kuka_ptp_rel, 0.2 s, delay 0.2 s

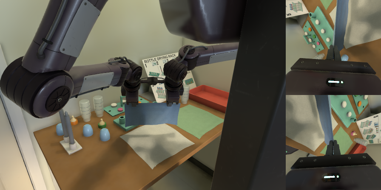R joints 32 21 -82 98 -44 -83 48, 375 -5 179, 48 -12 -87, 84 -21 50, 2. L joints -13 35 -29 112 -13 -54 -48, 412 147 180, 48 -13 -87, -84 21 -50, 2. Torso joints 943. Base. Camera -317 280 556, 89 -21 -41, -24 -97 -1

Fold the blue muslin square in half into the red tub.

R: GRIP(0.0)
L: PTP_REL {A1 -0.04, A2 0.04, A3 -0.02, A4 0.05, A5 0.06, A6 0.00, A7 -0.01}
L: GRIP(0.0)
SET_base({forward 12.3, left 11.0, turn_left -7.19})
